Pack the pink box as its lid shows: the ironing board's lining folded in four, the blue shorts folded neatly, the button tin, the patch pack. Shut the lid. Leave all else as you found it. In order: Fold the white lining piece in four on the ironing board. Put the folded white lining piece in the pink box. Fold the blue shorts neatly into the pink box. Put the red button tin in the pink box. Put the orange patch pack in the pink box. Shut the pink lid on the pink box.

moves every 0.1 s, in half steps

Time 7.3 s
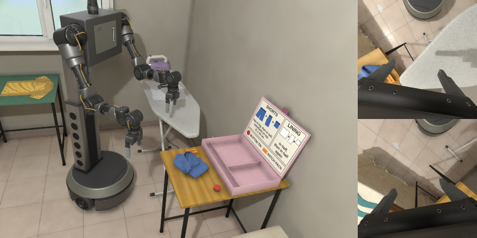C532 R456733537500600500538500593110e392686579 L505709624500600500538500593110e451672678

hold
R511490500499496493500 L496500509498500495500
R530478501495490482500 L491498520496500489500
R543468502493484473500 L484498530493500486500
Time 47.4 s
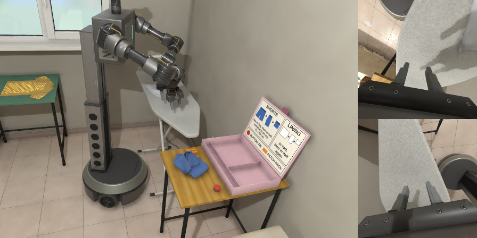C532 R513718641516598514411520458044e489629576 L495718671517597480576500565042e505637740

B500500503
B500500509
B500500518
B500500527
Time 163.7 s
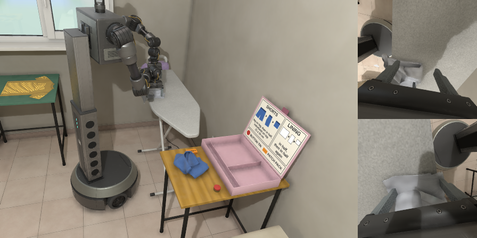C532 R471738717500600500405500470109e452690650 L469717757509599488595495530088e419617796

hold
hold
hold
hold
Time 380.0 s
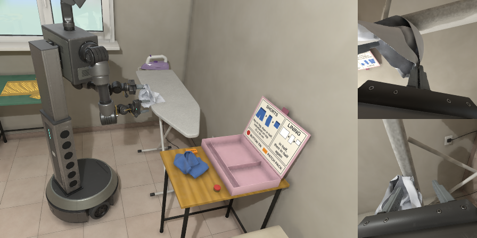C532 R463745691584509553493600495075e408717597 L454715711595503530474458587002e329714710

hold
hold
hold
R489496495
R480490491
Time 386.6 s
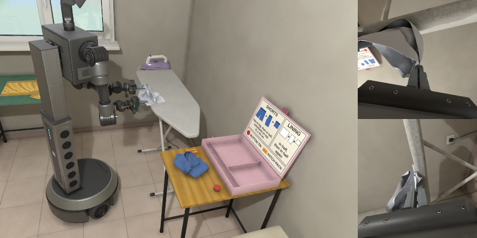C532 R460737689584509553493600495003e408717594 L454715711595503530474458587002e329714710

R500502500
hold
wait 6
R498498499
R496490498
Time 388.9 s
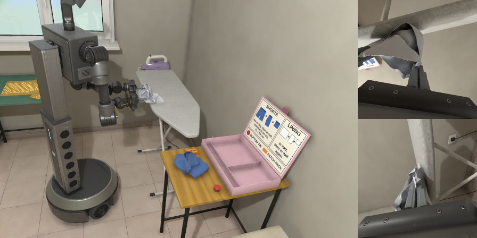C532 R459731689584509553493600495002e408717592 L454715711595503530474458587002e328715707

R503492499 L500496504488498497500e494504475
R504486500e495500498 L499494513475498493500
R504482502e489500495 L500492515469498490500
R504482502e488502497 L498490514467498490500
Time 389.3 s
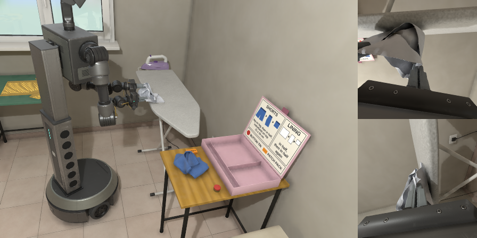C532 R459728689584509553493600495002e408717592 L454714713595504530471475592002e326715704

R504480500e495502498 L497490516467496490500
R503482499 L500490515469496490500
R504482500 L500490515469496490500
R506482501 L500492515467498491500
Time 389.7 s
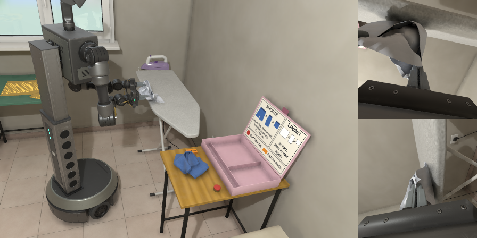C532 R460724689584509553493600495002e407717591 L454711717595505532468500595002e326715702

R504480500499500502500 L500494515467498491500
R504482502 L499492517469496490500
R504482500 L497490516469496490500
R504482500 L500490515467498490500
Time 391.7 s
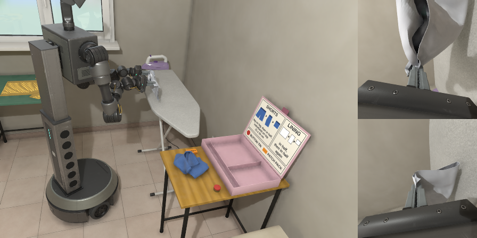C532 R473697692583516553487599491002e413717602 L461695732592515536473592529002e337711708

R519478506498500505500 L518482513471494496500e526486525
R519478506498500505500 L518482513471494496500e526484525
R519476506498500505500 L517482512471494496500e526484525
R519476506496500505500e495500540 L517482510471494496500e526484514
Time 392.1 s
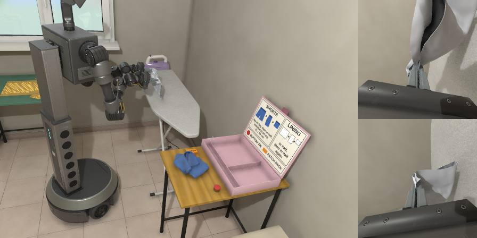C532 R478692694582520553483598489002e416716608 L465691735591520537475597508002e343708713

R519476506496500505500e480502544 L517482510471496496500e524486511
R517478506498502505500 L517482510471496496500e524484515
R510484502 L509488509481496498500e513488515
R504494502
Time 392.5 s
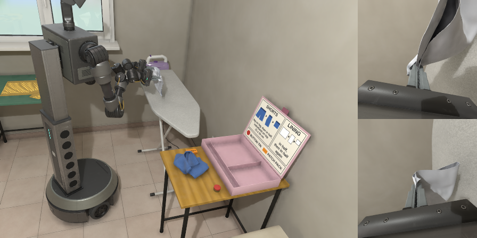C532 R481688695582524552480597487002e414716616 L468688737590524536477597491002e347705716

R501498498500500500500
hold
R500500500
hold
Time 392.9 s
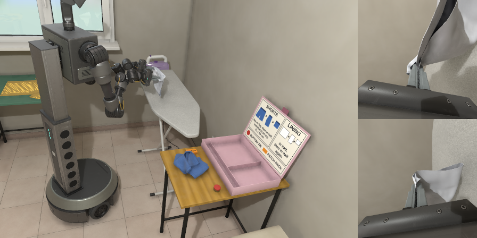C532 R481688695582524552480597487002e414716616 L468688737590524536477597492002e347705716

hold
hold
hold
hold
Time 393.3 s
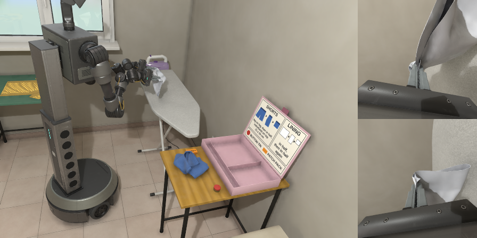C532 R481688695582524552480597487002e414716616 L468688737590524536477597492002e347705716

hold
hold
L500500500
hold
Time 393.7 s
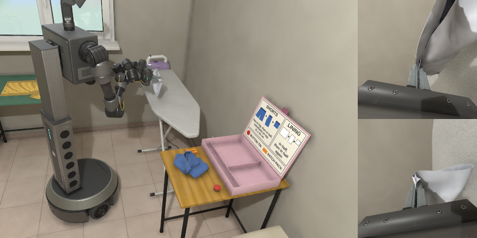C532 R481688695582524552480597487002e414716616 L468689737590524536477597492002e347705716

hold
hold
hold
hold
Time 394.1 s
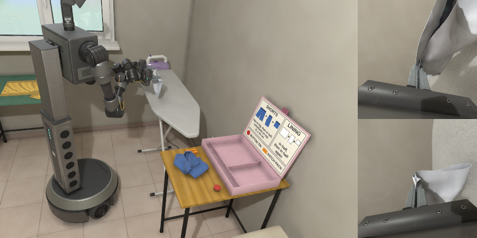C532 R481688695582524552480597487002e414716616 L468689737590524536477597492002e347705716

hold
hold
hold
hold
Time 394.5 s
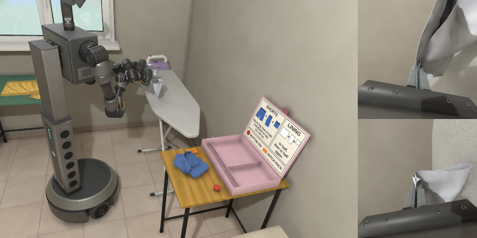C532 R481688695582524552480597487002e414716616 L468688737590524536477597492002e347705716

hold
hold
hold
hold
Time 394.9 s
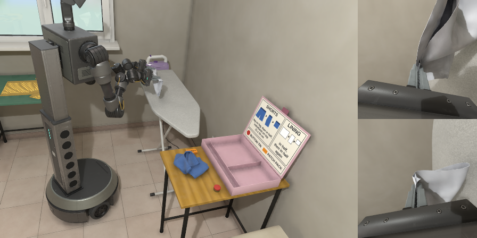C532 R481688695582524552480597487002e414716616 L468688737590524536477597492002e347705716

hold
hold
hold
hold
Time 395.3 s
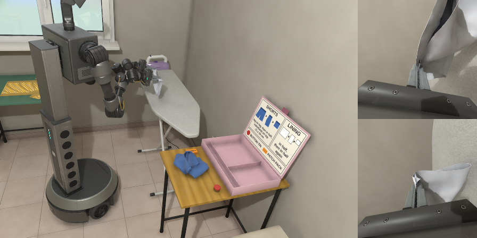C532 R481688695582524552480597487002e414716616 L468688737590524536477597492002e347705716

hold
hold
hold
hold
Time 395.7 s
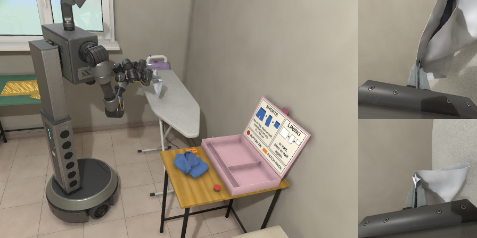C532 R481688695582524552480597487002e414716616 L468688737590524536477597492002e347705716

hold
R516498503498500504500 L515498507499500502500
R532496508496500505500 L529496513498500505500
R539496511496502505500 L538496517498498505500
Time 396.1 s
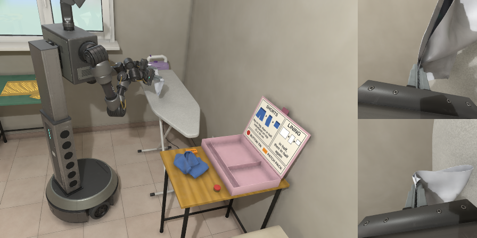C532 R485688696582526551478597485002e417715618 L471688739590526536475596491002e350703716

R539498511498502505500 L539496516498498505500
R537496510498502505500 L535496516498498505500
R535496509496500505500 L534496513497498507500
R534500511496500505500 L532502512497500507500e530472520
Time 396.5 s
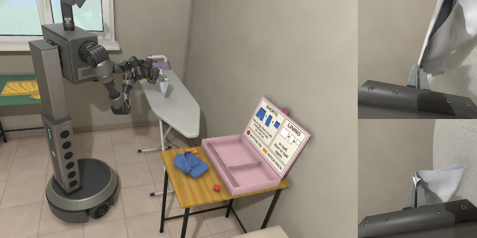C532 R493687698581530550475595484002e423713622 L479687742588531536471595489002e358698716

R534508511497500507500 L534508511498500505500e526472529
R534512511497500507500 L534512513498500505500e524474520
R533512510498500505500 L533510510498500505500e526474505
R532510508498500505500 L531510510498500505500
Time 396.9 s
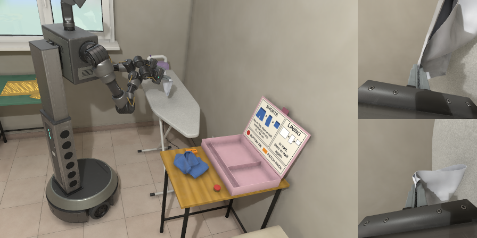C532 R500690701580535549470594482002e430710622 L487690744586535536467594487002e364692720

R530512507496500505500 L529510509498500505500
R515516505 L515516505
R503520503 L504520502
R494522499 L494524499
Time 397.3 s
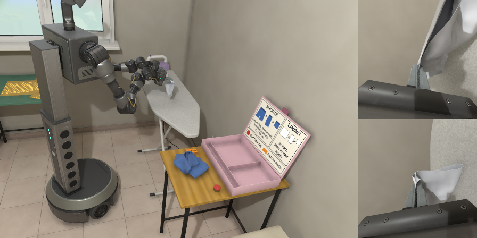C532 R503693702580537548469593480002e432710620 L490694745586537535466593486002e367689720

R495522498 L494522499
R495524498 L494524499
R495524498 L495524498
R485530495503498499500 L485532495
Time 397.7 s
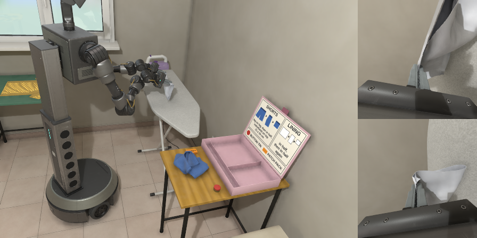C532 R502699701580537548469593480002e430711617 L488699745586537535466593486002e366691719

R471536491 L473538492501500498500
R464538488502500496500 L466540489502500495500e461534498
R464538488502500495500 L464538488501500494500e459532499
R459542488502500495500 L459542488500500496500
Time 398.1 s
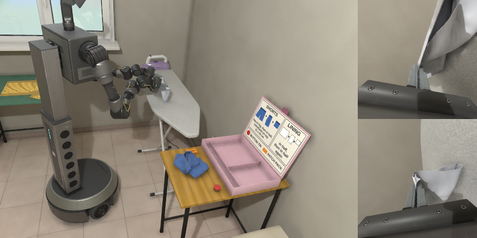C532 R495707699580534549472594482002e424714610 L481707742587534536469594487002e358698718

R457542487502500496500 L457540487502500496500
R456542486503500497500 L456540485502500495500
R455540484504500495500 L456540486502500495500
R455538484503500493500 L456538486503500493500
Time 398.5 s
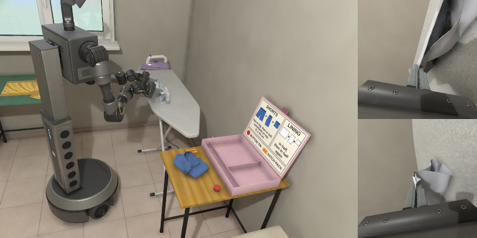C532 R485716696581530550475595484002e415716604 L472716739588530536472595489002e348705716

R456536486503502493500 L456534485503500493500
R456536486505502494500 L456536486503498493500
R456534486505500494500 L456536486504498491500
R462528487504500491500 L462530487504500491500
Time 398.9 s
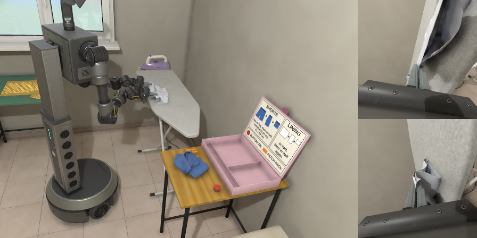C532 R476723693583524550480597487002e406718599 L462724736590524537477597491002e338710712

R466524489503500493500 L468524488503500493500
R470522489505500494500 L471520491503500493500
R471522491505500494500 L471520491503500493500
R471522491503500493500 L469522490503500493500
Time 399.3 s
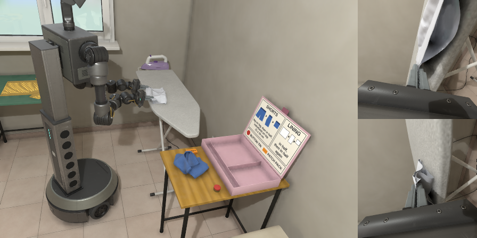C532 R470728691584518551485598490002e401718595 L456728734591519538483598493002e331713710

R471520491503500493500 L471520491503500493500
R473516492502500495500 L473518492503498493500
R477512492503500497500 L476512494502496495500
R481510494503500497500 L479512493502496496500
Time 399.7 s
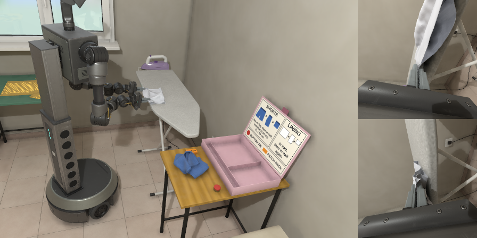C532 R464731689585514551488599493002e396718593 L450731733591514539487599495002e325715708

R483510494502500495500 L481510494502496495500
R481512494502500495500 L479512493
R481512494502500496500 L477510492502496495500
R481510494502500496500 L476508494501496494500
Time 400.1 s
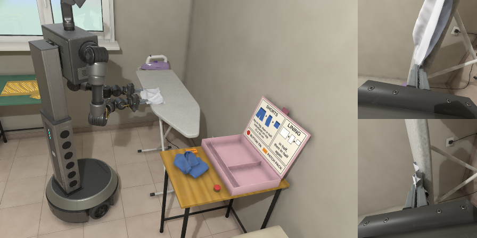C532 R460734688585510552492599494002e393717592 L446734731590510542490599496002e322716705

R483508494502500496500 L479510493502496496500
R488506497 L488504497501498498500
R496502498503500499500
R500500500
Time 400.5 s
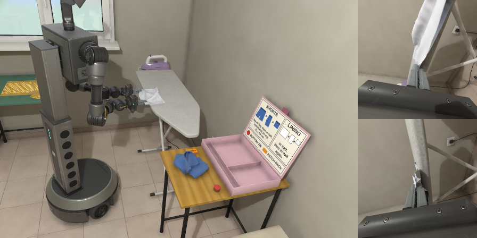C532 R458734687585508552493600496002e392717591 L444735730590509543492600496002e320717703

hold
hold
R500502500497500501515 L500500500
R500504500497500501516
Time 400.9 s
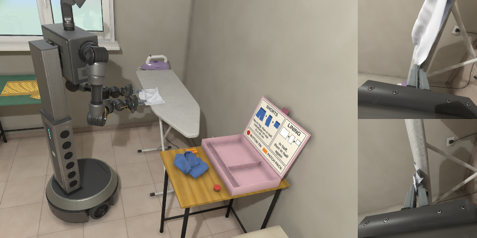C532 R458735687585509552493600495014e392717591 L444735731590509543492600496002e320717703

R500504500499500502500
R500504500498500504509
R500506500
R500506500498500504517
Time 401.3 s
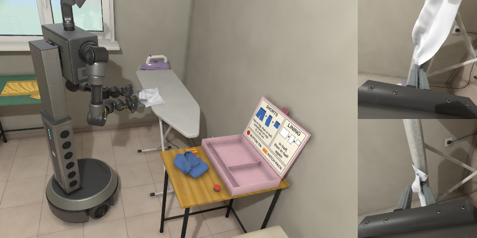C532 R458736687585511552491599494034e392717592 L444735731590509543492600496002e320717703

R498512499498498505500
R498516499498498505519
R499518497496498505500
R495516496496496505506
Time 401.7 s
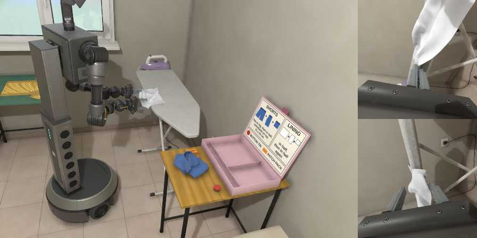C532 R458739687584516552487599491064e392717591 L444735731590509543492600496002e320717703

R485512489496492505500
R478506481498488504503
R473504477498486504500
R471504476498486504504
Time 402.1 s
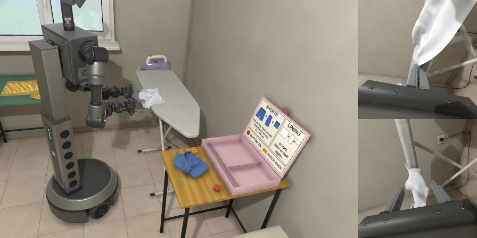C532 R453741683578519559485598488071e393716583 L444735730590509543492600496002e320717703

R471504478499486502500
R473498477497486503497e520486452
R489472480492486507500
R505444485487486514494
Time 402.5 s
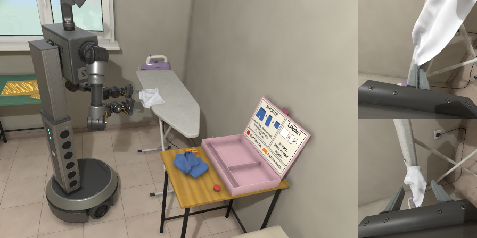C532 R449737679571525566482597482065e397713573 L444735731590509543492600496002e320717703

R511428485484486517500
R514428489484486517497
R527442503484490515500
R543456522485496513496
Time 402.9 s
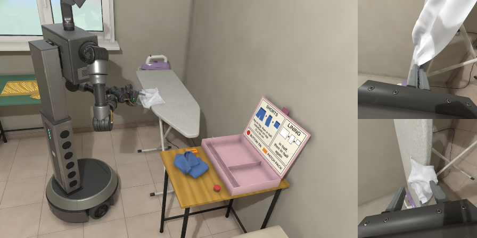C532 R454724678562541567473591469058e407710568 L444735730590509543492600496002e320717703

R552464530485500513500
R554466531485500513496
R553464528485500513500
R549466527485500513500
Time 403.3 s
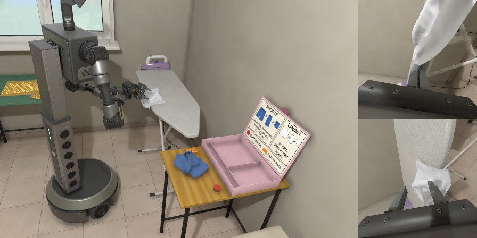C532 R465716684557554562464584460054e420712580 L444735731590509543492600496002e320717703

R530478516491500509500
hold
R500500500
R497498501500500500500
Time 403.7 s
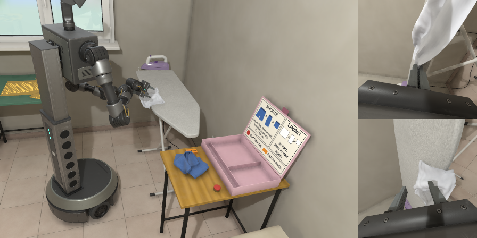C532 R468714685556557561462582458054e428710583 L444735730590509543492600496002e320717703

hold
hold
hold
Re471512506
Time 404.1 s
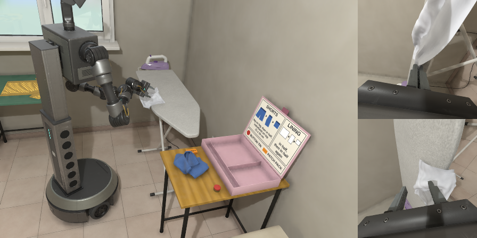C532 R468714686555557561462582458054e427710584 L444735731590509543492600496002e320717703

Re439524514
Re423526520
Re421522524
Re421520530
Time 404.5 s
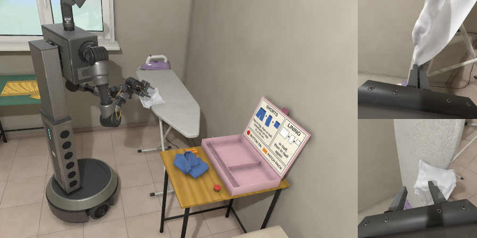C532 R468714686555557561462582458054e413715587 L444735731590509543492600496002e320717703

Re420518536
R502502505498502504500e444512541
R508502526499504513500e498506548
R515500544496506523497e496506591
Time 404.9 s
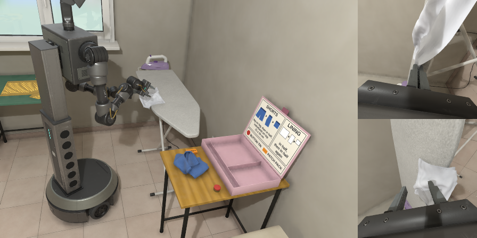C532 R469715689553561559456579458054e404718596 L444735730590509543492600496002e320717703

R520502553496508529500e455502653
R516504558496508533500e453490667
R507502543496504523500
hold
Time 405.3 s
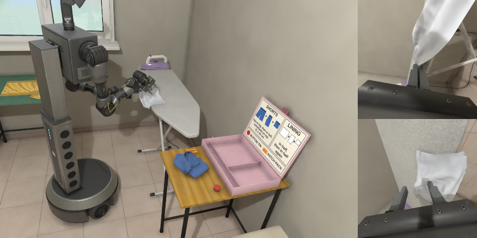C532 R471715699543571555441569457051e397717624 L443735731590509543492600496002e320717703

hold
R506502511500502509500e513494519
R510502540498506523500e529484557
R508502545496506523500e532482556
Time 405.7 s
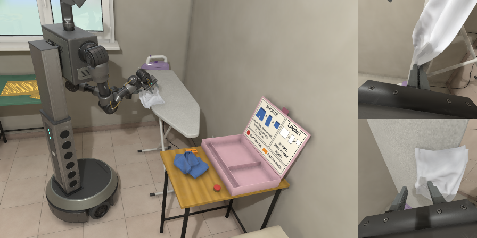C532 R473715703537576554433562459051e400715630 L444735730590509543492600496002e320717703

R506500525e525492522
Re514500498
R502498505499502506497e518496508
R507500532497504521500e531480543
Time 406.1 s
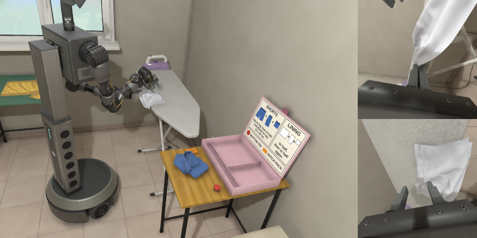C532 R474716706533578552429557459048e405714634 L444734730590509543492600497002e320717703

R510502551497510527500
R508502545500520524500
R505504528502528519500
R500500520504530515500
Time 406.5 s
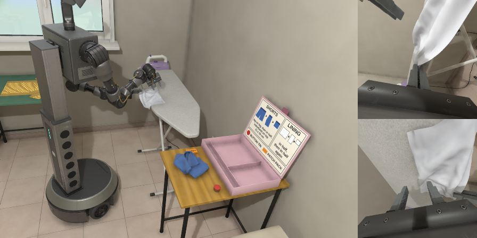C532 R476716715527583548415544472048e413710641 L444735731590509543492600496002e320717703

R500500520502530514500
R500502524501530516500
R501504527503530517500
R499502526503530517500
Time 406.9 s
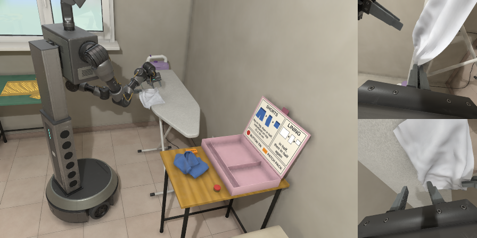C532 R476717720528585544406534493048e421708641 L444735731590509543492600496002e320717703

R500500524504528515500
R500500524504528515500
R500502524503530517500
R499502526503530517500
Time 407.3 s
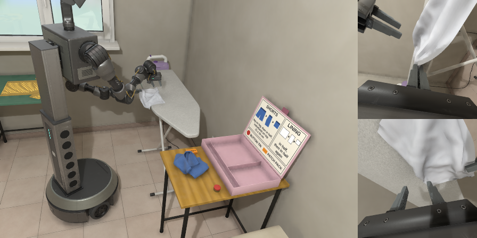C532 R476717725527588540404523515048e425704645 L444735730590509543492600496002e320717703

R499502526503530517500
R498502523503528517500
R498502523504530515500
R497502525504530515500
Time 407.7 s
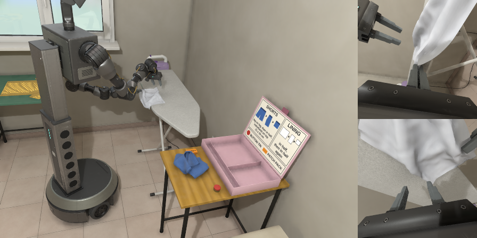C532 R476718730525590537407511536048e427700651 L444735730590509543492600496002e320717703

R499502526501528516500
R500500524501530516500
R500502524502530514500
R499500526503528508500
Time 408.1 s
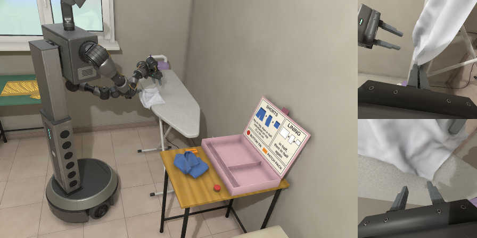C532 R476719736522592533417500556048e428696657 L444735731590509543492600496002e320717703

R501498527503528503500
R501500527501528503500
R501500527500528504497
R501498527501528503500
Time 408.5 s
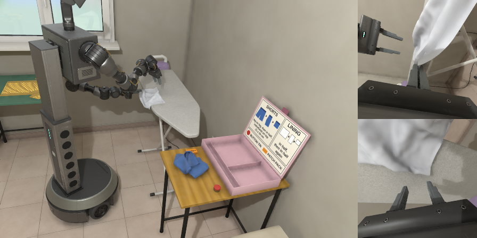C532 R476718742527592529431498572048e429691663 L444735731590509543492600496002e320717703

R501498527501528503500
R501498527501526503500
R498500528501526503500
R498500528501528503500
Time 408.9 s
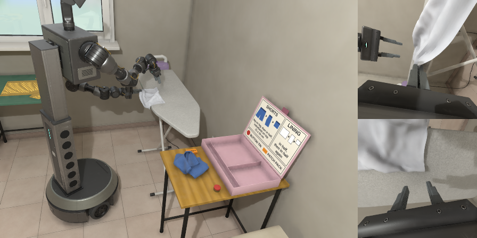C532 R476718748530592523446496584045e428684670 L444735731590509543492600496002e320717703

R499498522501524503500
R500498511
hold
hold
